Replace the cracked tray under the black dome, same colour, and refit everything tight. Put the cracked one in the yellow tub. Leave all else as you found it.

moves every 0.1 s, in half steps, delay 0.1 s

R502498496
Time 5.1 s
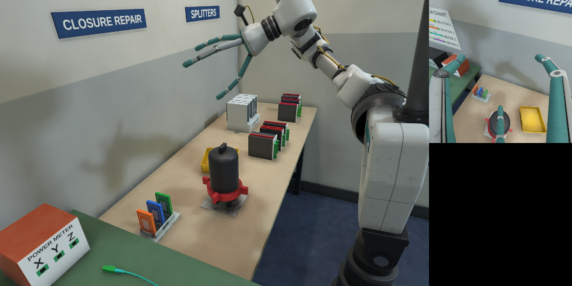C528 R489539442413547516535535587175t500404700i583548700m417548700e586534506

R502500484494498499500t500506500i495497500m505497500
R500506467487492499500t500512500i490494500m510494500
R499506462484490498500t500512500i490494500m510494500
R499504469t500511500i491495500m509495500
R501500483t500511500i490495500m510495500
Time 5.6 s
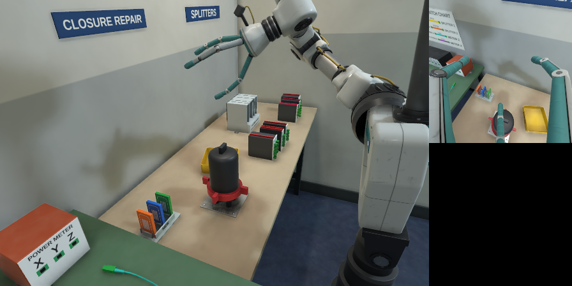C528 R489540439413548511533539586157t500415700i574542700m426542700e586535506

Rt500511500i490495500m510495500
Rt500511500i491495500m509495500
Rt500511500i491494500m509494500
Rt500511500i491494500m509494500
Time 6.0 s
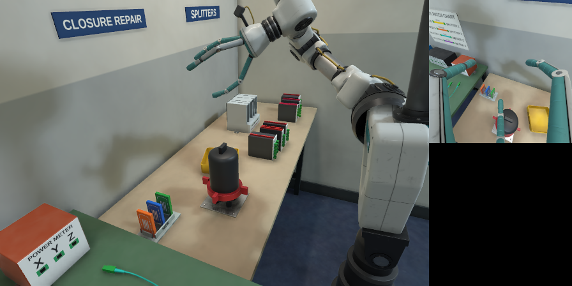C528 R489540437413549509532541585131t500429700i562536700m438536700e585535506

Rt500511500i490494500m510494500
Rt500511500i490494500m510495500
R503498493t500511500i490494500m510494500
Rt500511500i490494500m510494500
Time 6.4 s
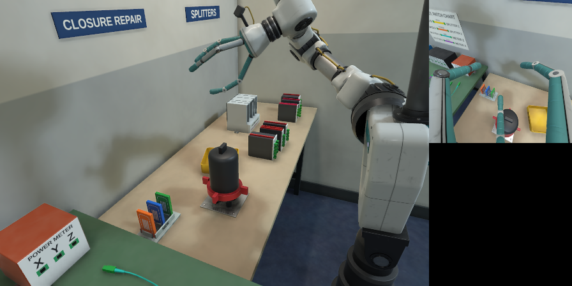C528 R489540437413549509532541585102t500443700i550529700m450529700e585535506

Rt500512500i490494500m510494500
Rt500512500i490494500m510494500
Rt500512500i489494500m510494500
Rt500512500i489494500m511494500
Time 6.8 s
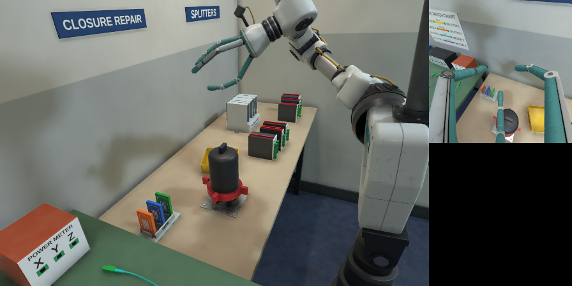C528 R489540436413549509532541585073t500459700i538521700m462522700e585535506

Rt500513500i489494500m511494500
Rt500513500i489494500m511494500
Rt500513500i489494500m511494500
R501490494t500513500i489494500m511494500
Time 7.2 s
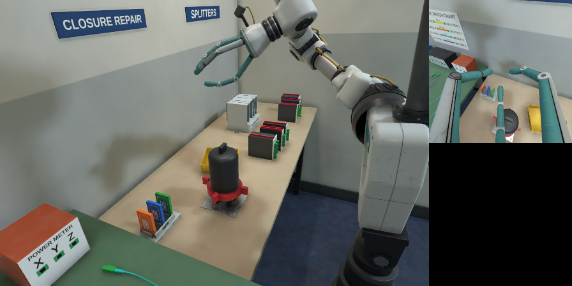C528 R489540436413549509532541585042t500475700i524514700m475514700e585535506

R503474493t500506500i489494500m511493500e488506500
R506454494t500506500i495497500m505497500e479502497
R504440495i495497500m505497500e473496496
R502436496t500511496i488493495m512493495e481484496
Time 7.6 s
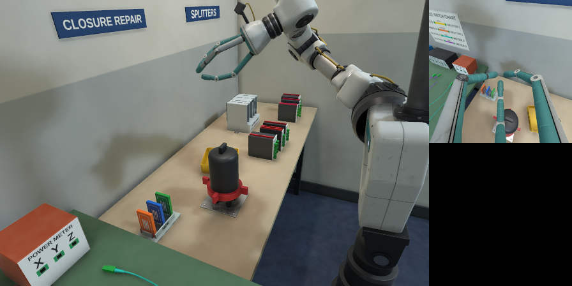C528 R490539436413549509532541585016t500486700i513507700m487507700e583535505

R501434497t500501500i498499500m502499500e488476496
R499438498m499500500e492472495
R498446497i504502502e494476499
R496466498t500499500e496488500
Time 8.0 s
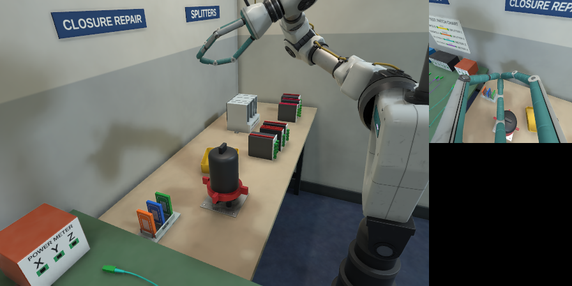C528 R490527436413549509532541585006t500491699i508505699m492504699e579531504

Re497502502
hold
hold
hold
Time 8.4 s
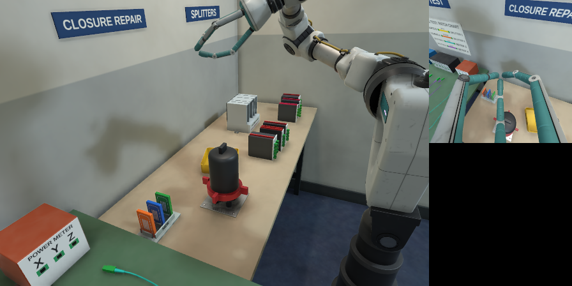C528 R489524436413549509532541585008t500490699i509505700m491505699e578529503

hold
B499501500
B492505500
B480513500
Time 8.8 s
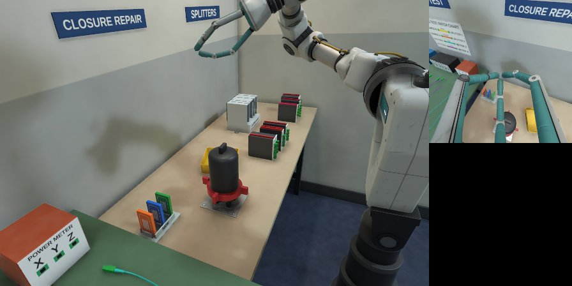C528 R489524436413549509532541585008t500490699i509505700m491505699e578529503

B467521500
B457528500
B451532500
B449532500
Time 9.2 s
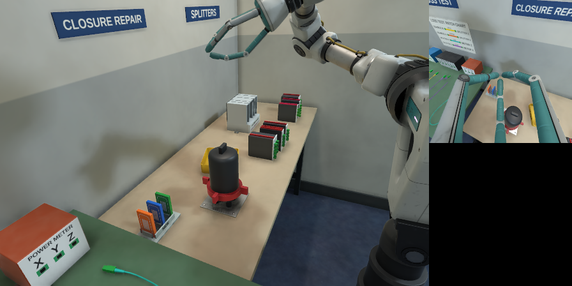C528 R499524422413549508531541585008t500490699i509505700m491505699e584528491

B453529500
B461524500
B472517499
B485508499
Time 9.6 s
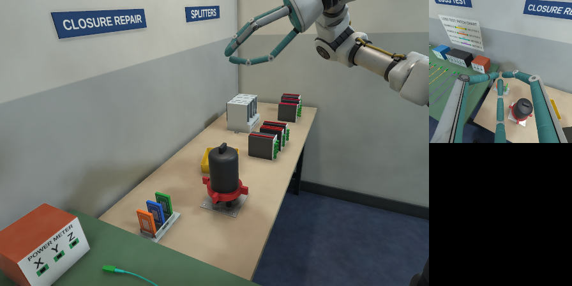C528 R510523401413549509532541586008t500490699i509505700m491505699e596529471

hold
hold
hold
hold
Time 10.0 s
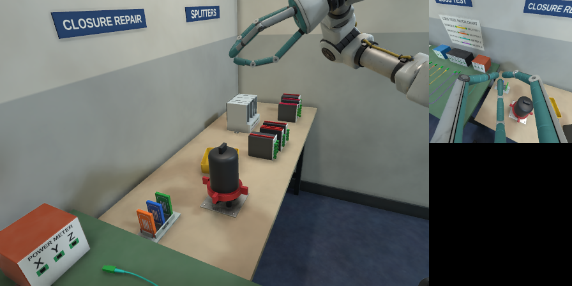C528 R511524402413549509532541585008t500490699i509505700m491505699e601530469

hold
hold
hold
hold
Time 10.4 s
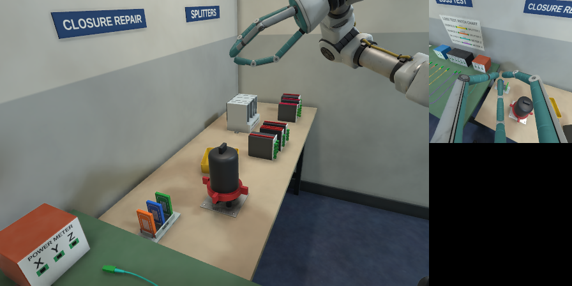C528 R511524401413549509532541585008t500490699i509505700m491505699e600529468

hold
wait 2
R500500493498500501500
R499502487494498499500
R494506480487496499500e505512504
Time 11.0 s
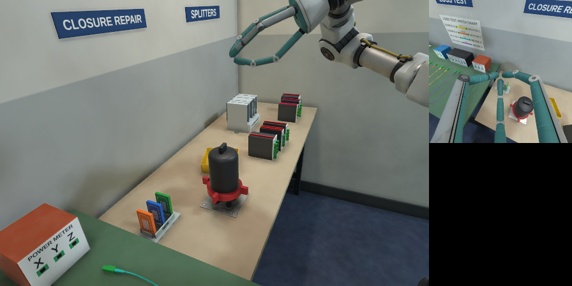C528 R511524401413549509532541585008t500490699i509505700m491505699e600529468

R490510470480496499500e502514503
R487516458472494497500e504518507
R485522448463492495500e503520505
R481524438455492493500e503526508
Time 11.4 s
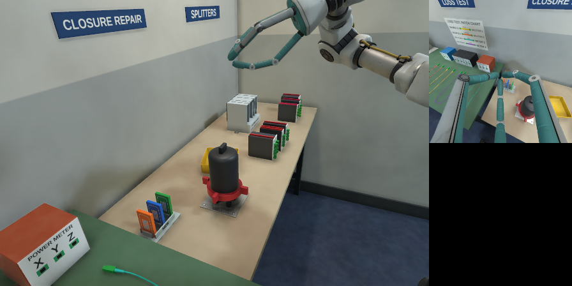C528 R510525397413550503531549582008t500490699i509505700m491505699e599530468

R480526429447490492500e500528504
R482526421437492488500e499532506
R484524413428492485500e497538507
R485520407419492481500e500544507
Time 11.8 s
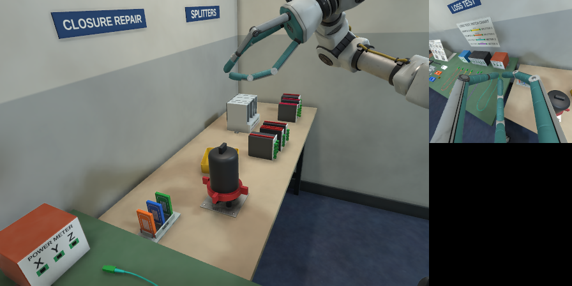C528 R507530387416552486530567568008t500490699i509505700m491505699e598533468

R485514403411494477500e497548507
R485506403403494472500e499550506
R484496405394496466500e498554504
R482486409386500460500e498558504
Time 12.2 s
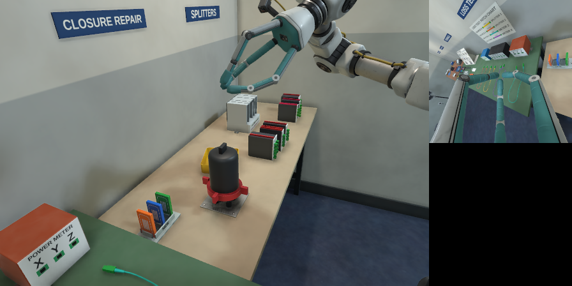C528 R505532371422549460537587534008t500490699i509505700m490505699e596539468

R478474421377502453500e499562503
R470462436371504448500e498568501
R462452456365506442500e500570500
R450446478360508438500e502570499
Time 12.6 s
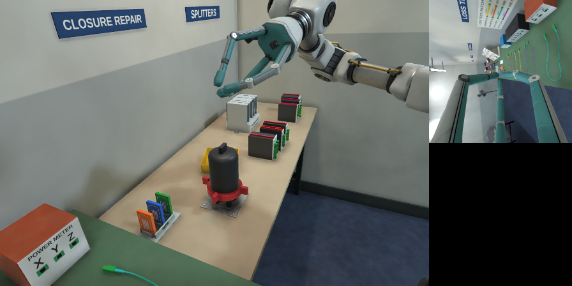C528 R502529356432532434557579479008t500490699i509505700m490505699e595547468

R436444504354510433500e503570498
R422446531350510430500e501572494
R414448555347510430500e500572493
R412450574347508433500e499568491
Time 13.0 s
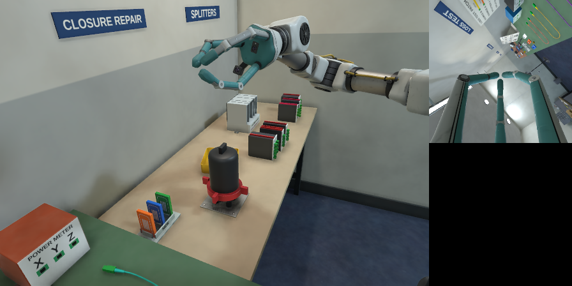C528 R494518354434500425573520435008t500490699i509505700m490505699e595556468

R414452584347506437500e495562489
R422456589346504443500e487552484
R427466593348504446500e481546481
R432476594350502452500e474536479
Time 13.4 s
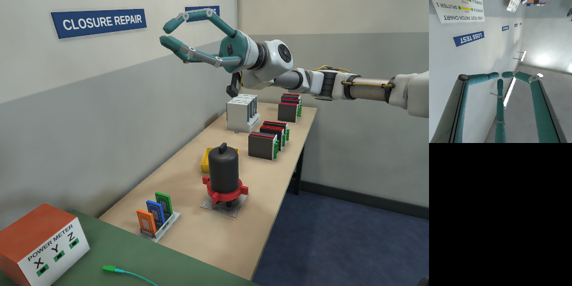C528 R480509368426469441564443449008t500490699i509505700m490505699e594563467

R442486587355502456500e469524477
R455492570361502462500e460508476
R467496552369504463500e455492474
R476506544376506463500e452476474
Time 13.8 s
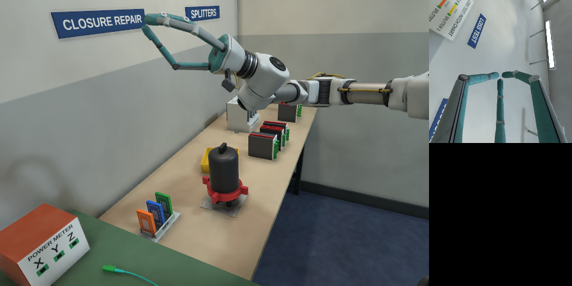C528 R469505384415455473544411510008t500490699i509505700m490505699e589567463

R476520558382514462500e457466478
R473542587392524458500e469464485
R470564615405534452500e481464493
R473582632417538446500e492468498
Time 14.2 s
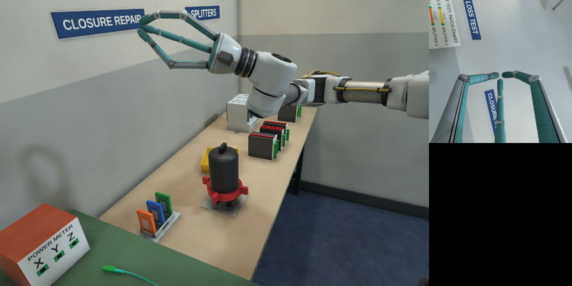C528 R465507394407463501531424558009t500490699i509505700m490505699e582563459

R482594631430538443500e500472504
R494604619439536442500e503478505
R501612602447532441500e507482507
R511614583453528442500e506486506
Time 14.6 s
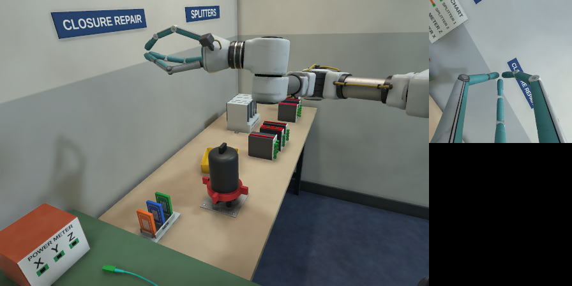C528 R460524418405501531526451583008t500490699i509505700m490505699e581559460

R521614565457522442500e505488504
R530608550461518444500e505490504
R537602535464516445500e506492506
R541594523468512447500e505492504
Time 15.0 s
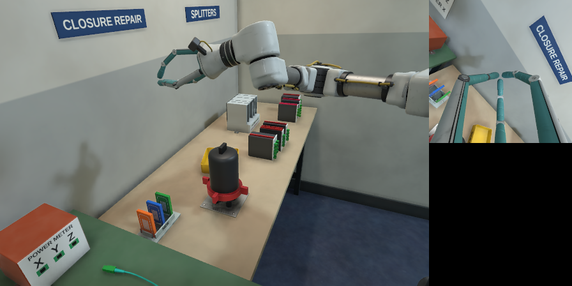C528 R463544431415537538525464590008t500490699i509505700m490505699e582557460

R544586512470508450500e505494504
R545576504473504455500e505496504
R544566498476502459500e505498504
R541558493478498462500e505500504
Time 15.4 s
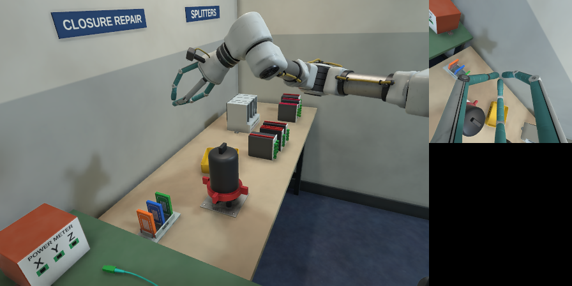C528 R469559434429561535522472594008t500490699i509505700m490505699e583556461

R535550487480496465500e504500502
R531542485482494471500
R526536485485494477500
R522528486487494480500
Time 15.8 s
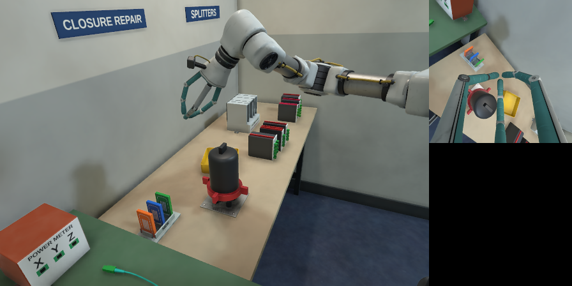C528 R477571433444579525515481597008t500490699i509505700m490505699e583556461

R517520486490494485500
R511514488492496488500
R508508490
hold
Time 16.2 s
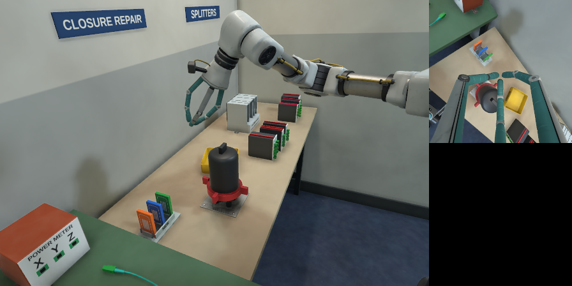C528 R480575431450585518511485598008t500490699i509505700m490505699e583556461

hold
hold
R501498497
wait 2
R498520494504504495500
R497546492510508489500
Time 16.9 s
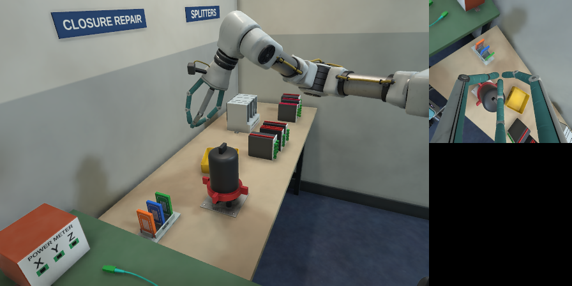C528 R480576430452586517510486599008t500490699i509505700m490505699e583556461

R494578487519514481500
R490600485525518476500e457504466
R488614482529520472500e446492457
R487622484531522470500e440498448
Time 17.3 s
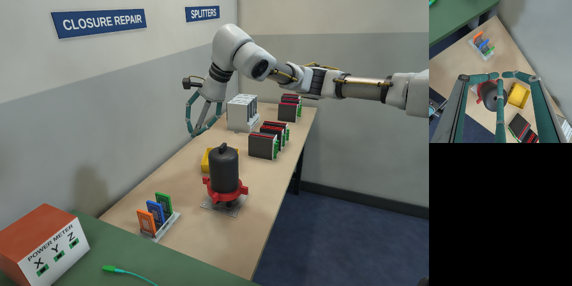C528 R480586430460588525515479597008t500490699i509505700m490505699e578558457

R490626485531522470500e438510440
R492628488531522470500e438506438
R498628494527518475500e451514446
R504628500520514482500e471530462
